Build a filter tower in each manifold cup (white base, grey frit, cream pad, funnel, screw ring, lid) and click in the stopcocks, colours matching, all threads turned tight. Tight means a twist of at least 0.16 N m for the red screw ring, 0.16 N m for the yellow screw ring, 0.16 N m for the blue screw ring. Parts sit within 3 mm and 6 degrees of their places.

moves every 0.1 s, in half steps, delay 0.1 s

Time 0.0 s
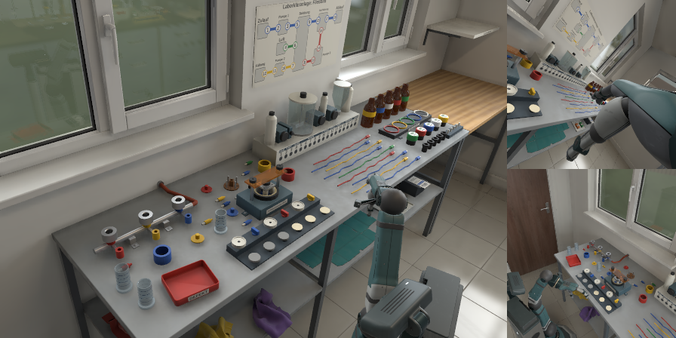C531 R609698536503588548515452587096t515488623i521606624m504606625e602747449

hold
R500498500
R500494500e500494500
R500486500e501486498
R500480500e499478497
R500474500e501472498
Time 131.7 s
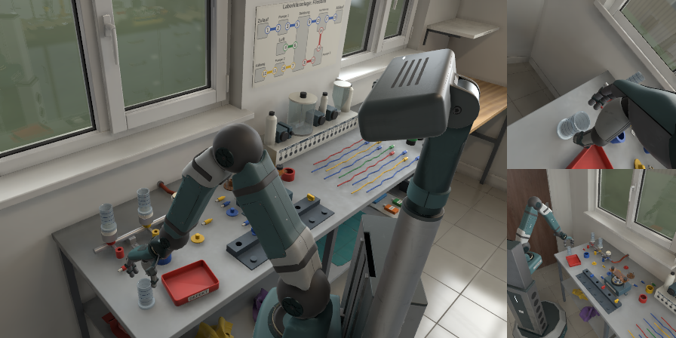C531 R433727463500600500414500551062t515509624i521585625m504585625e497598430

R500536500
R500520500
R500508500
hold
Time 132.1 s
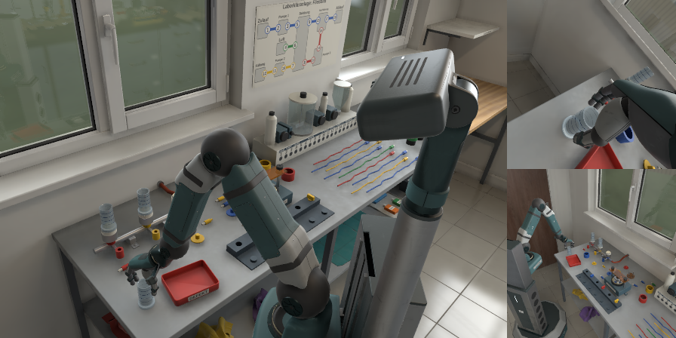C531 R433734464500600500414500551062t515509624i521585625m504585625e492602433

hold
hold
Rt500513500i500488500m500488500
R503498499
Rt500512500i500488500m500488500
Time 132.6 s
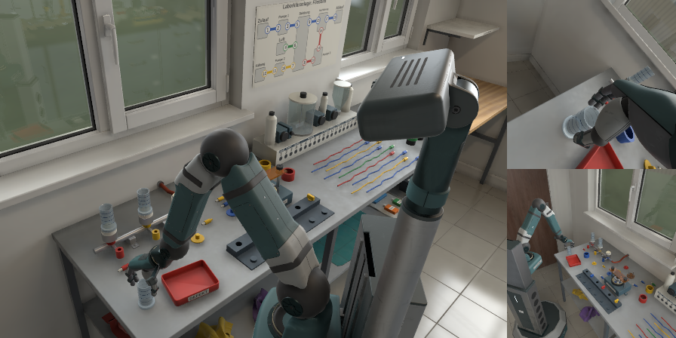C531 R433735464500600500414500551056t515511624i521582625m504583625e492602433

Rt500506500i500496500m500493500
Rt500502500m499500500
Rt501506498i500496499m500500499
Rt501509498i500495499m500499499
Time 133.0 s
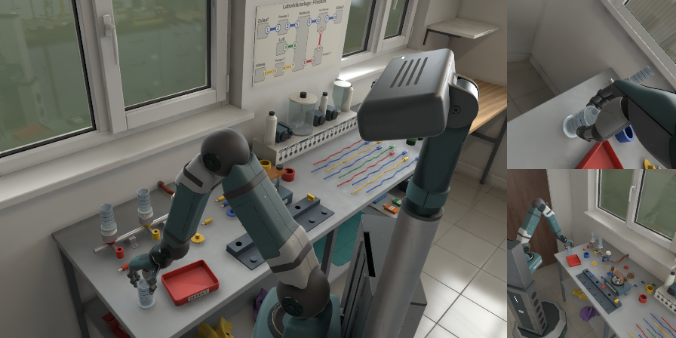C531 R433735463500600500414500551038t515520625i521573626m504573625e492602433

hold
R500488500t500509499i499492499m500495500
R500468500
R499442502m500495499
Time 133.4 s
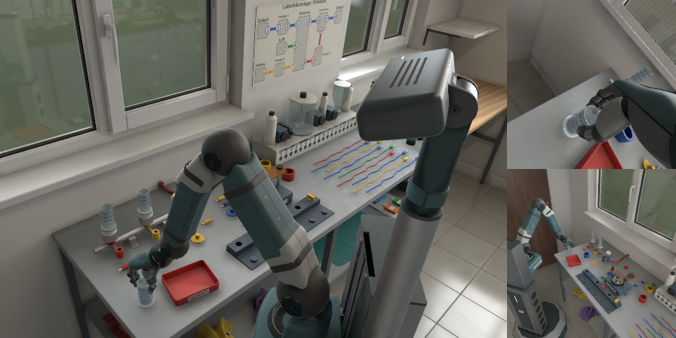C531 R433733463500600500414500551036t515521624i521572625m504573625e492602433

R499420506t501511498
R501420522501504498500
R505438546500510500500
R506460573500516500500
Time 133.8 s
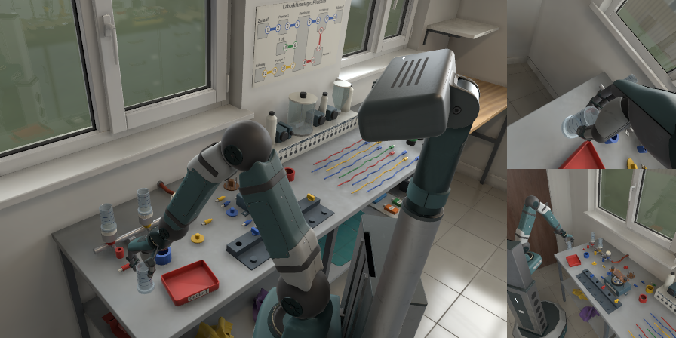C531 R433718466500600500415500553036t515521624i521571626m504572625e502595427

R507474598500520500500
R511478611501520498500
R512480616501520498500
R514480617500520500500
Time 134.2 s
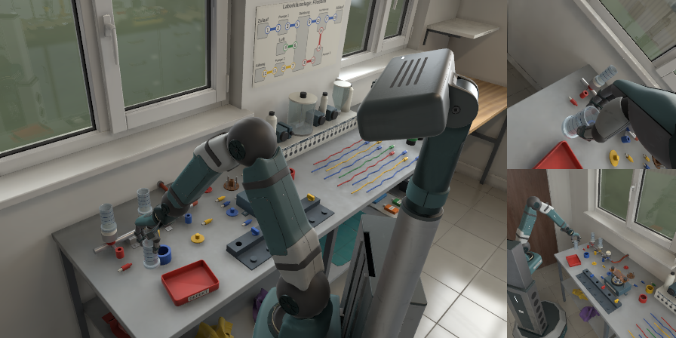C531 R435712486500600500423500564036t515521624i521571626m504572625e505595432

R514480617500520500500
R512480616502518501500
R512480616502516501500
R513480614502516501500
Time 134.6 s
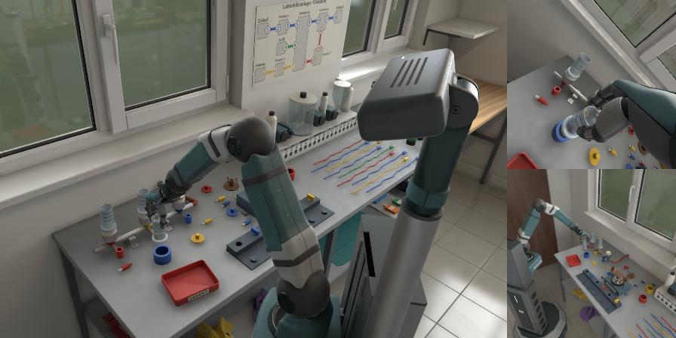C531 R437708510500600500433500574036t515521624i521571626m504572625e504598440

R515480615500514500500
R513480614500514500500
R512480616502514501500
R513480614502512501500
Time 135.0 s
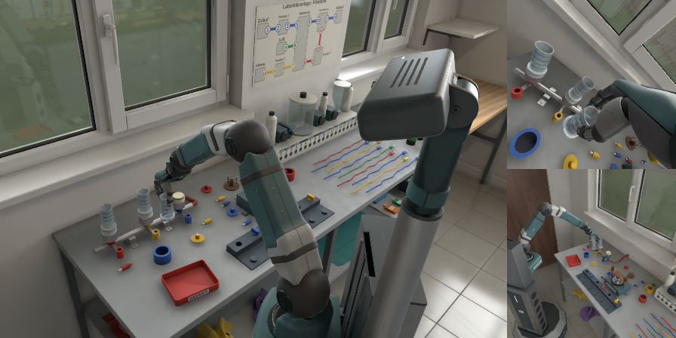C531 R439704533500600499441501581036t515521624i521571626m504572625e503605450

R513480614502512501500
R513482610502510501500
R512486603502510501500t500511498m500497499
R510498584502508501500
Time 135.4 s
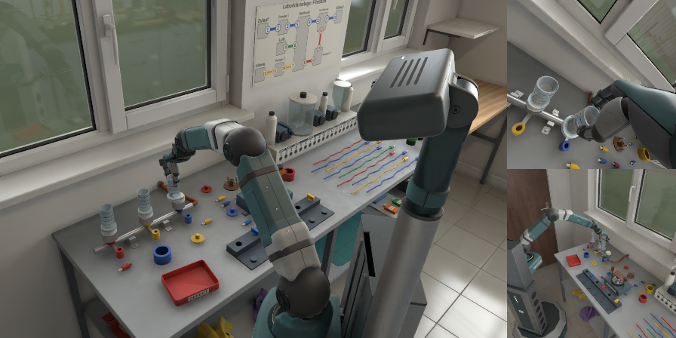C531 R441700557500600499448501585036t515521624i521571626m504572625e502615462

R506520558502506501500
R504530535
R502522514
R501510503
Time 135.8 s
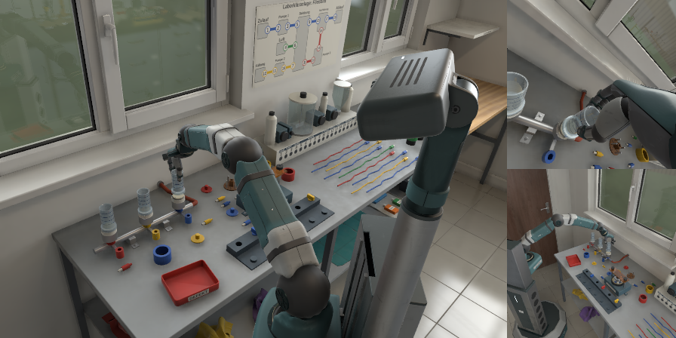C531 R442704568500600500451500587036t514521624i521571626m504572625e501626470

hold
hold
hold
R497508501
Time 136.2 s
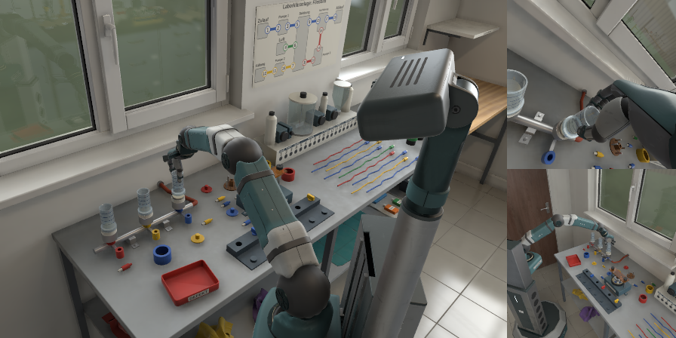C531 R442705568500600500451500587036t514521624i521571626m504572625e501626470

R495516502
R497522501
R500520500
R501514498
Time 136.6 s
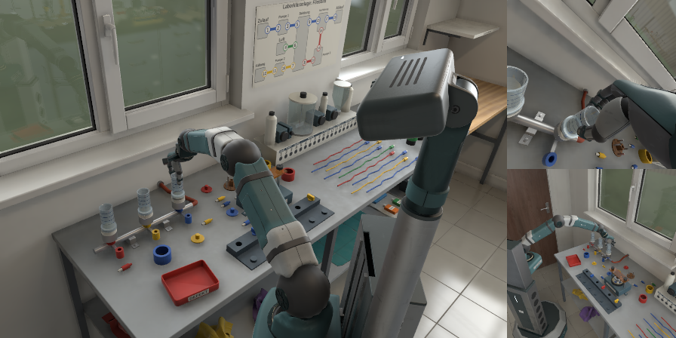C531 R441709568500600500451500587036t514521624i521571626m504572625e500628471

R500508500
hold
R500502500
hold
hold
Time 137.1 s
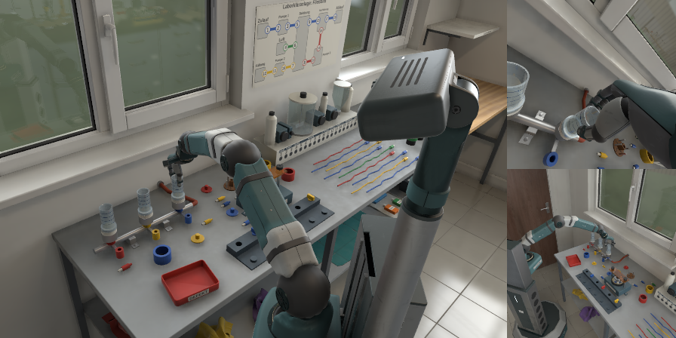C531 R441710568500600500451500587036t514521624i521571626m504572625e500629472

R500500500t500505499i500497499m500498499
Rt501500500i500499500m500500501
Rt500498500i500502500m500502500
Rt500496500i500504500m500504500
Rt500492500i500510500m500509500
Rm500507500
Rt501496500i500505500
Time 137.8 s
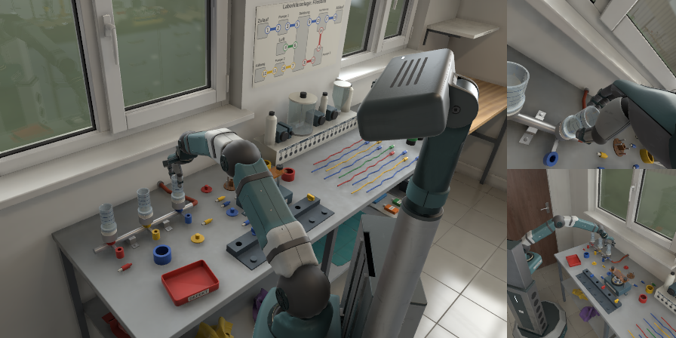C531 R441710568500600500451500587050t514514624i521579626m504579626e500629472

hold
R500494500t500494500i500506500m500506500
R500476496t500489500i500511500m500511500
R504458486
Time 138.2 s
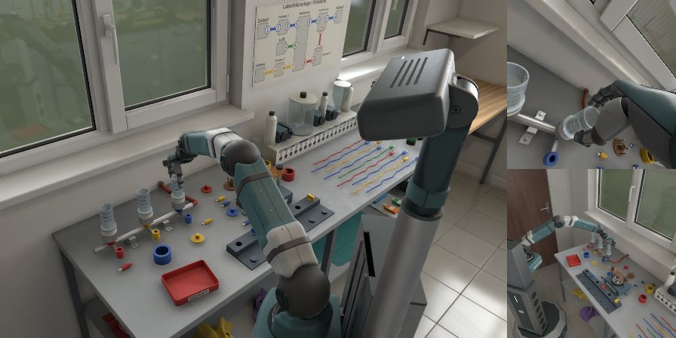C531 R441708568500600500451500587065t515507625i521587626m504587626e500628471

R508454468500498500500
R514462447
R516480422500496500500
R517498402498494499500
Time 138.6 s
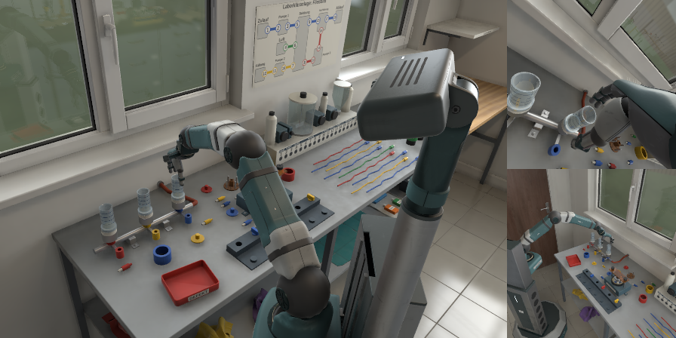C531 R444701557500600501450499586076t515501624i521592626m504592625e503615463

R510522401498492499500
R502544410498492499500
R493562415498492499500
R488572415498490499500
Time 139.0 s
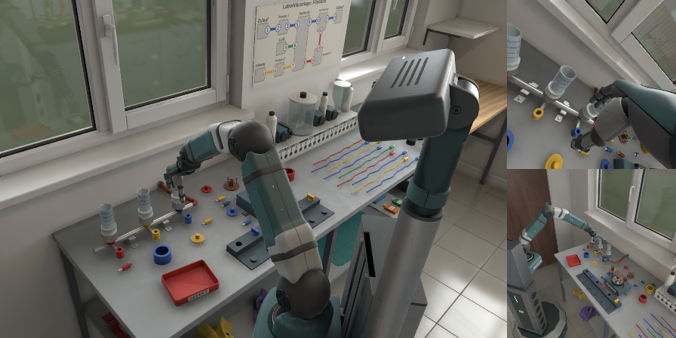C531 R445707540500600500446500584076t515501624i521592626m504592625e505608456

R482576415500488500500
R477574417500488500500
R472574417498486499500
R470572422498486499500
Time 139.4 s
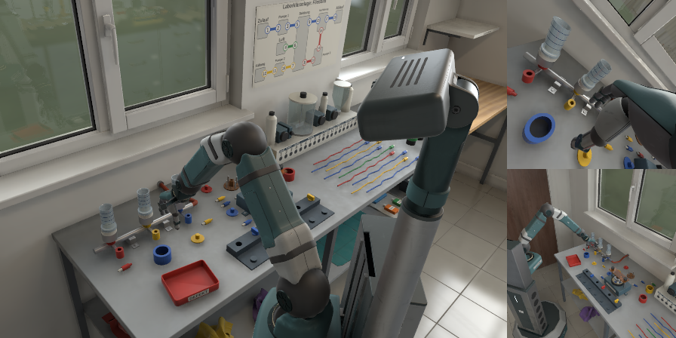C531 R442722523500600500439500579076t515501624i521592626m504592625e501607453

R471564438500490500500
R478552457500492500500
R487534476
R493518490
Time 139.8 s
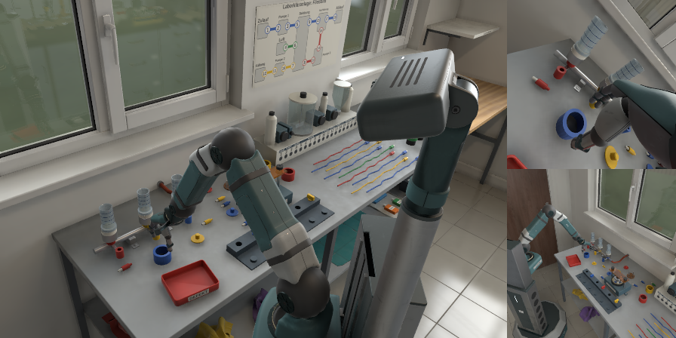C531 R437735512500600500433500574076t515501624i521592626m504592625e495611453

hold
hold
R500500500500500500500
R499510497
R497522497
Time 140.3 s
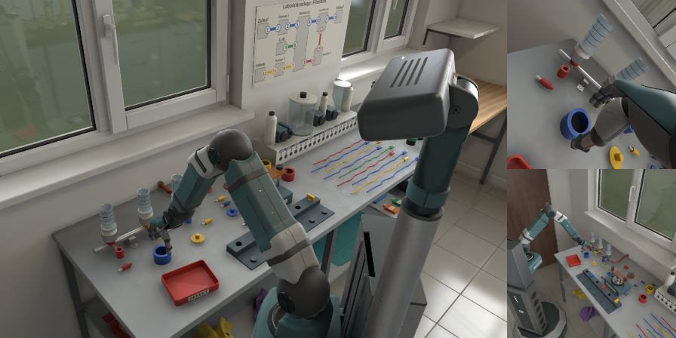C531 R437736511500600500433500574076t515501624i521592626m504592625e494613453

R497532497
R499534497
R500524500
R500512500
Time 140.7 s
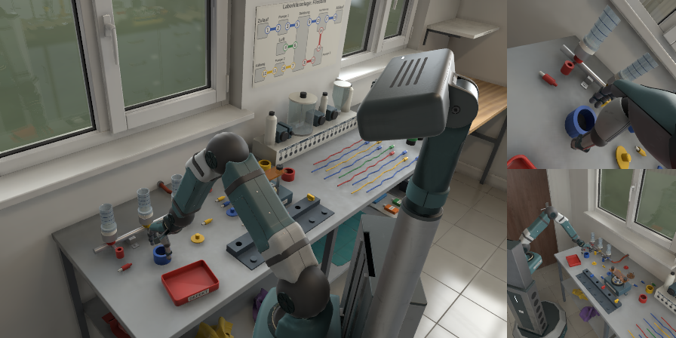C531 R436742510500600500433500574076t515501624i521592626m504592625e492616455

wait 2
R500500500
hold
Rt500506500i500495500m500494500
R500502500t500512500i500489500m500488500
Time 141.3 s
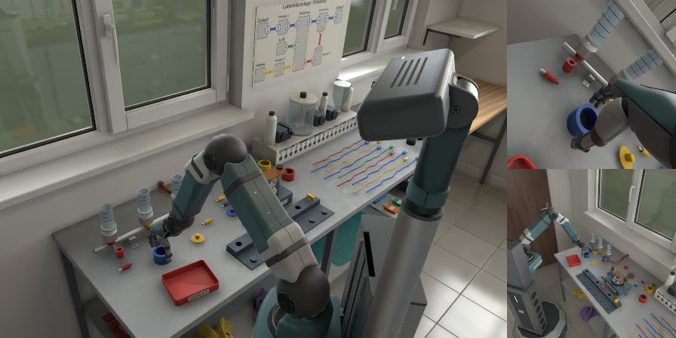C531 R436743510500600500433500574073t515502624i521591626m504590625e491617456

Rt500512500i500489500m500488500
Rt500511500i500489500m500489500
Rt500498500i500495500m501500500
Rt500502500i500500499m500499500
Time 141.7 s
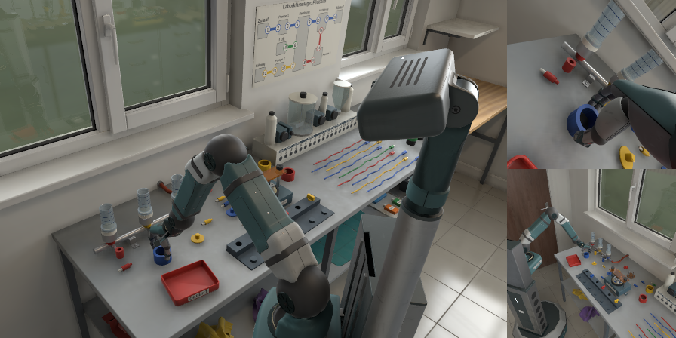C531 R436744510500600500433500574055t515511625i521580626m504580626e491617456

Rt500507499i500499499m500499499
Rt501512499i500496500m500497499
R500496500i500495500m500496499
R500478500t500511499i500492500m500494499
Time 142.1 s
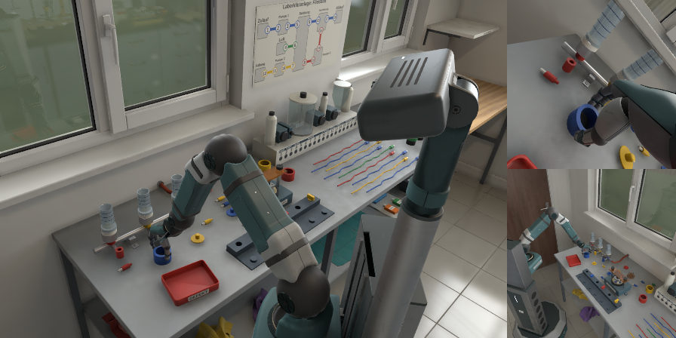C531 R436743510500600500433500574054t515512624i521581625m504581625e491617456

R500454500m500493499
R500426504
R501410512500502500500
R504408535500504500500
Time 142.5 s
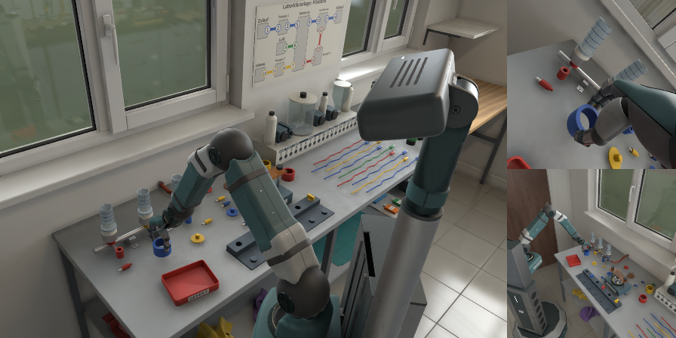C531 R436732511500600500433500574053t515512624i522580626m504580625e494612453

R506412558500508500500
R508414574500510500500
R508414579500510500500
R509422586500510500500
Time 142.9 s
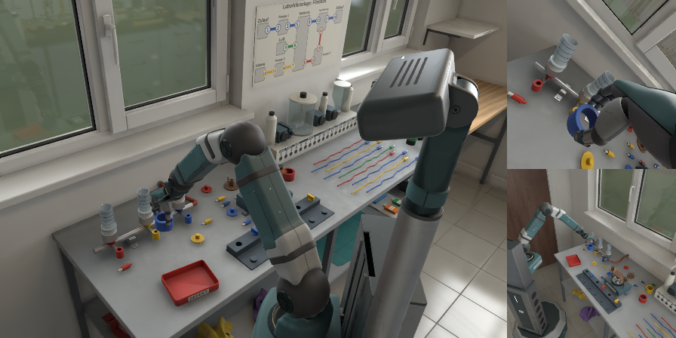C531 R437712525500600500438500578053t515512624i522579626m504580625e502605450

R510432593500512500500
R511440600500512500500
R511442600500510500500
R511442600502510501500
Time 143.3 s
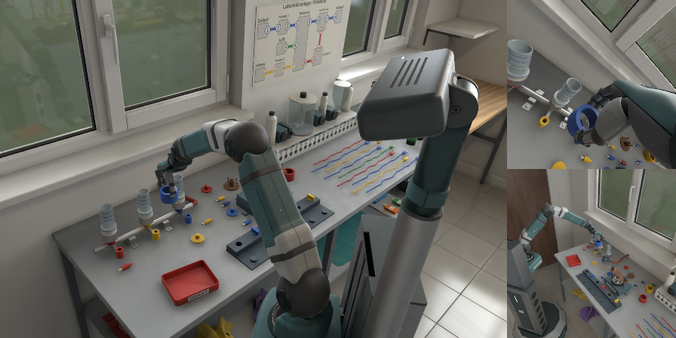C531 R439698545500600499444501583053t515512624i522579626m504580625e503609456

R511446600502510501500
R512458589500508500500
R509476575500506500500
R506506554502506501500
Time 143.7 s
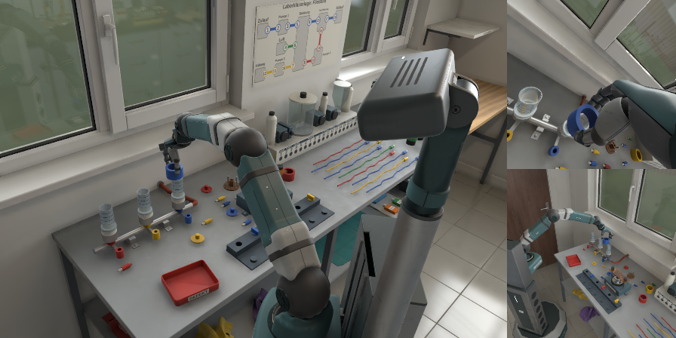C531 R441690561501600499449501586053t515512624i522579626m504580625e502616463

R506530536
R502532519
R501520507
R500506500
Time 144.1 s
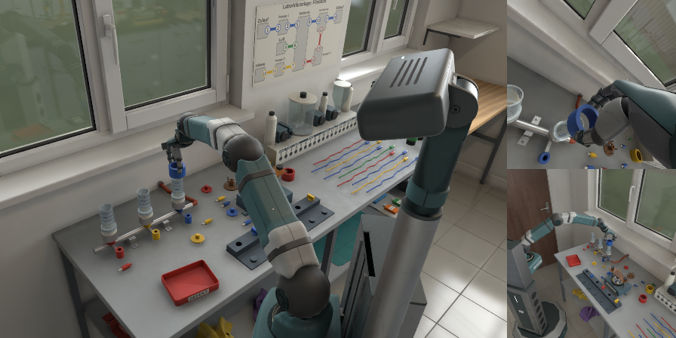C531 R441695568500600500451500587053t515512624i522579626m504580625e501624469

hold
hold
hold
R498516499
R498534499
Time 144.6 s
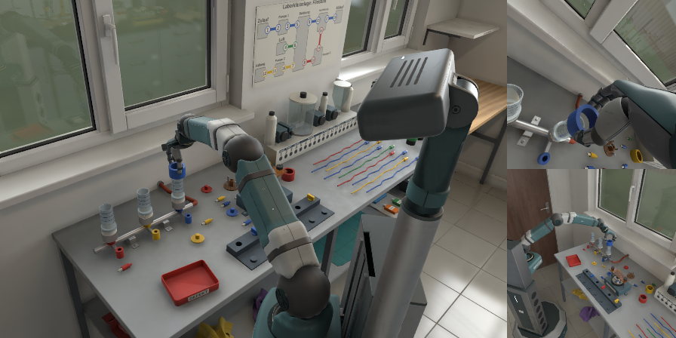C531 R441695568500600500451500587053t515512624i522579626m504580625e501624469

R498550499
R500554500
R500556500
R500556500
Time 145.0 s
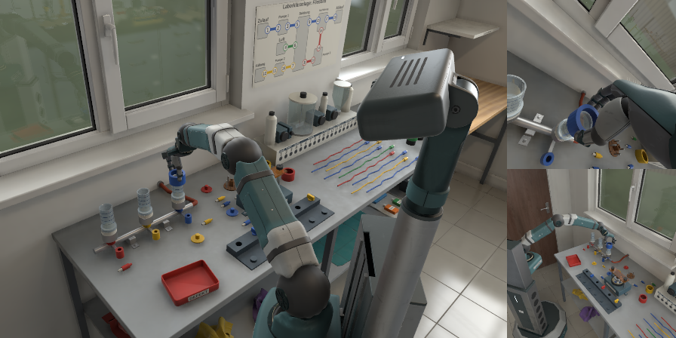C531 R441704568500600500451500587053t515512624i522579626m504580625e500627471

R500556500i499494499m501495499
R500556500
R500552500
R500546500
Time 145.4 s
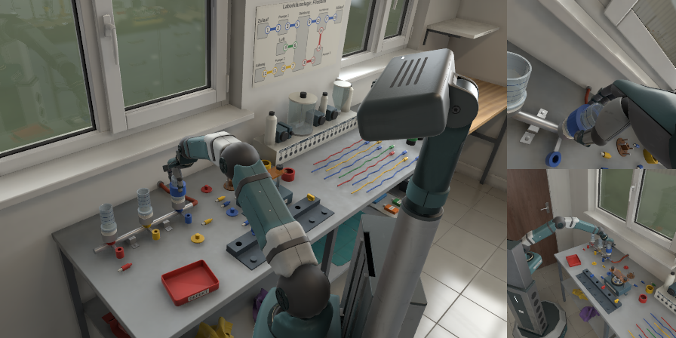C531 R441716568500600500451500587053t515512624i521579625m504580625e499631473

R500532500
R500518500
hold
hold
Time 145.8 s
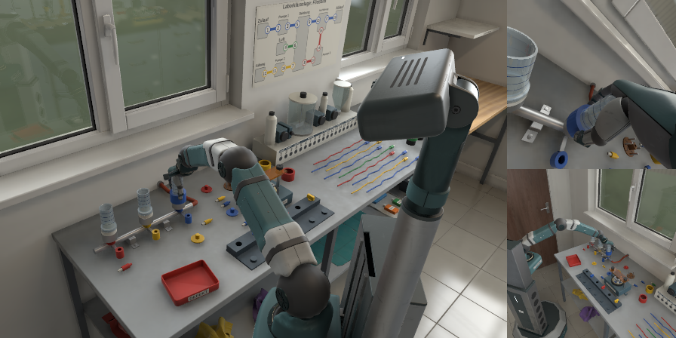C531 R441723568500600500451500587053t515511624i521579625m504579625e498635474

R503500499t500506500i500497500m500498500
R505498498t500501500i500501500m500500501
R507500494495500497500t500498500i500502500m500502500
R509502491489500495500t500496500i500503500m500503500
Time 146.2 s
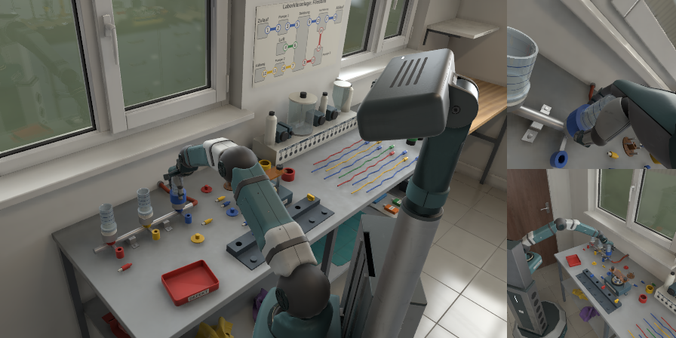C531 R441723568500600500451500587055t516511624i521580625m504581626e498634474

R519502498489502495500m500502499
R532502506493506497500t500498500
R542504504498506499500i499497500
R541502501504506502500i499494500m500499500
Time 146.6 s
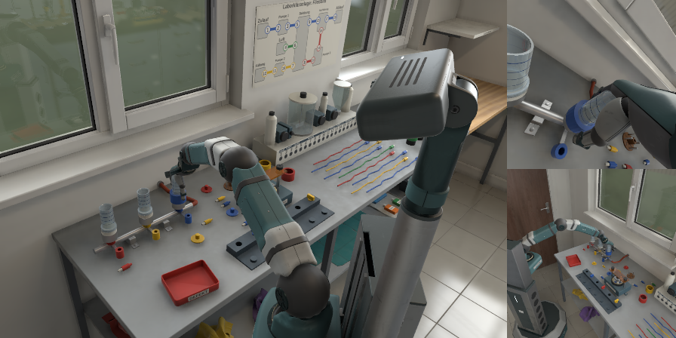C531 R445723568503600495453506588064t515507624i522588625m504585625e499635475

R509500518515502507500i499492500
R478500534525500512500
R467498518524496511500i500498500m500501500
R473498487515496507500t500501500i500502500
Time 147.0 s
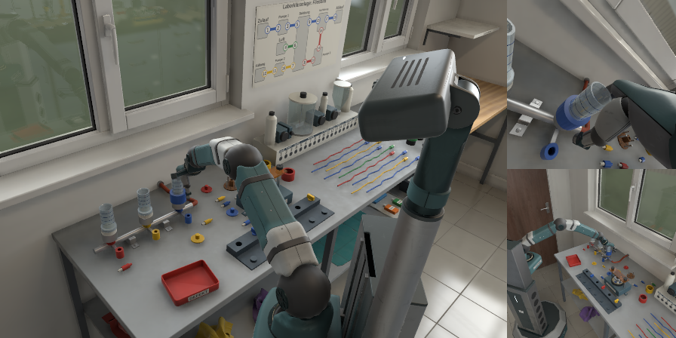C531 R446723573497600507454493589061t515507624i521581625m504584625e501633475

R474498475504496502500i500503500
R470502479496496498500t503503500
R467502489493496497500t503504500
R467500496493496497500
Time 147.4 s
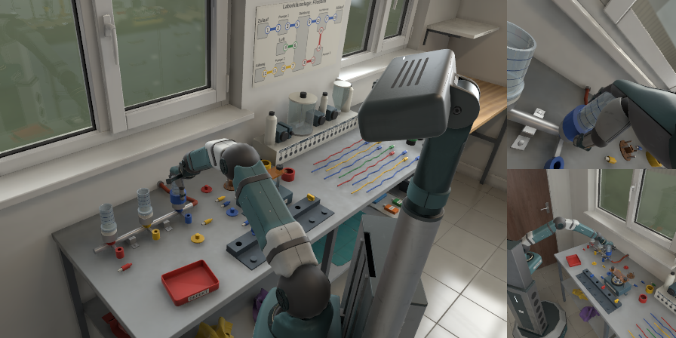C531 R441723569495600509451490587064t513505624i521584625m504585625e499632473

R466502502493496497500t502506500
R468502503494496495500
R493500477490496493500t501507500
R519498449486498491500
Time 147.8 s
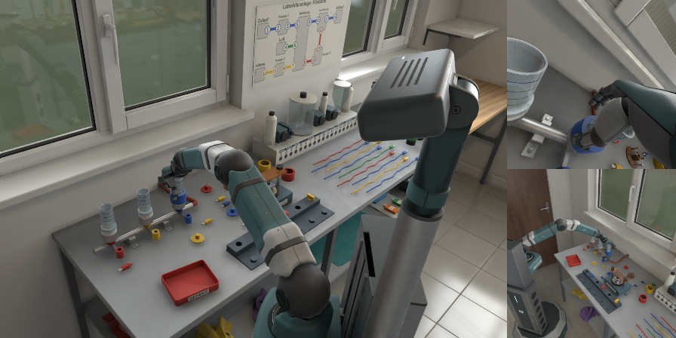C531 R434723568498600503448496586063t517506624i521584625m504585625e496638474

R527496466487502494500t499501500
R522498506493504497500t498498500
R525502527496506498500
R535500525498506499500t499498500m499496500
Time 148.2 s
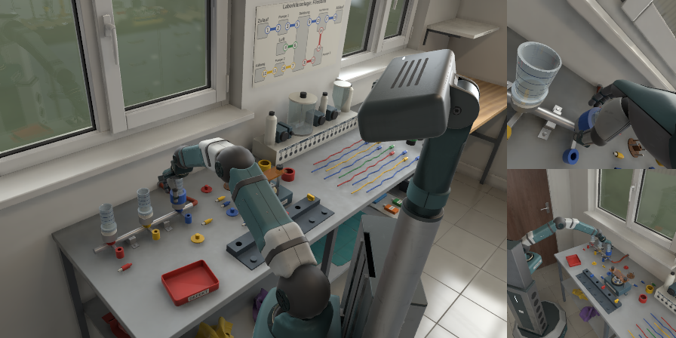C531 R438723564502600496449505586061t516510624i521584625m505588625e497634473

R539498520498506499500m499496500
R539500516496506498500m499495500
R542500509498506499500m499495499
R542500504504506502500i500495501m500497500
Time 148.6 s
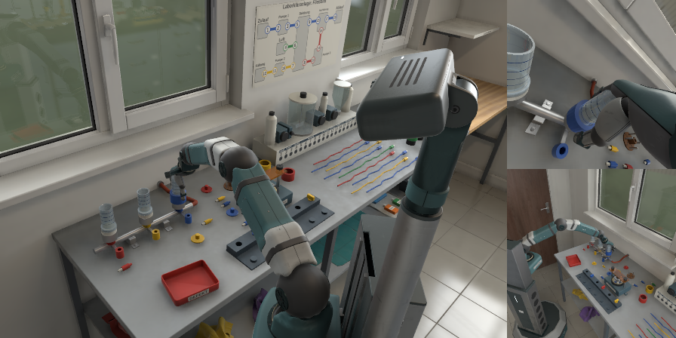C531 R444723567503600495452506588063t515509624i521589625m504585625e499635475

R511500518516502508500i500493500m500501500
R479500536525500512500i500492500
R467500518524496511500i500497500
R473500487515496507500i500501500
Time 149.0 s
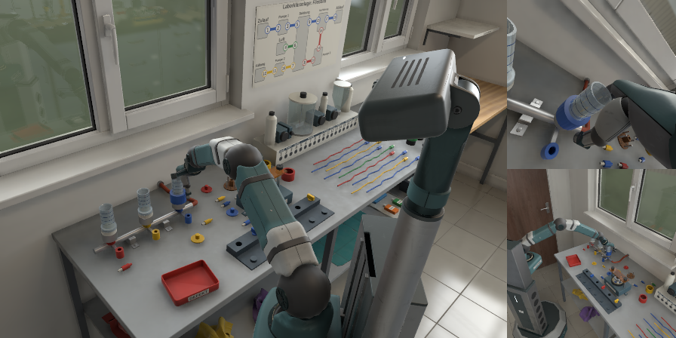C531 R447723572498600504454495589060t515509624i521583625m504584625e501634475

R474498475504496502500i500502500
R469500481496496498500t503503501i500502500
R467502491495496497500t504503501
R467502496495496497500t504505501
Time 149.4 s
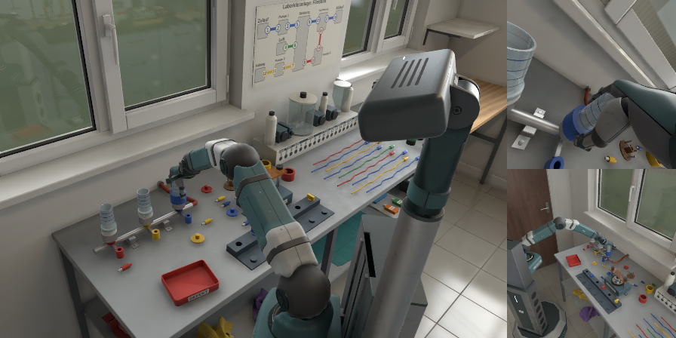C531 R441723569495600508451490587064t513505624i521584625m504584625e499632473

R466502502493496497500t504507500
R470504504492496494500t502508500
R494502475490498493500
R519498449486498491500t499506500
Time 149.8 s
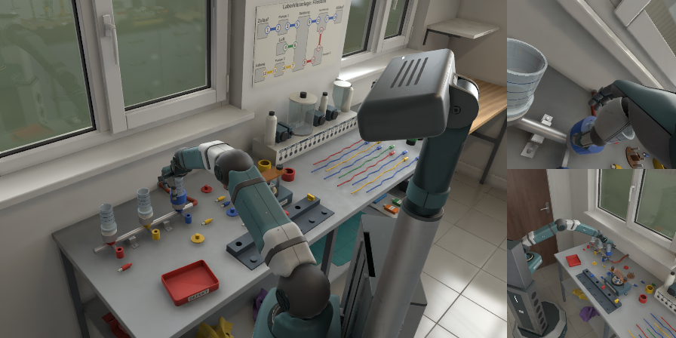C531 R434723568498600503448496586063t518507624i521585625m504584625e496638474

R527496466490502493500t498501500
R522498506493504497500t498498500
R526502525495506497500t499497500m500496500
R535500525498506499500
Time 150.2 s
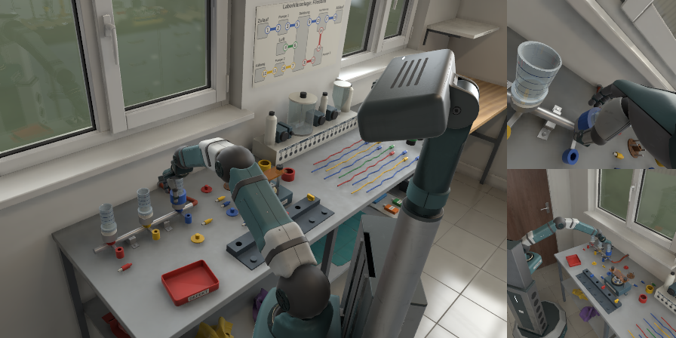C531 R438723563502600496449504586060t516511624i521585625m504588625e497634473

R539498520498506499500m500495500
R538500518496506498500
R542502509498506499500m500494499
R540500503504506502500i500495500
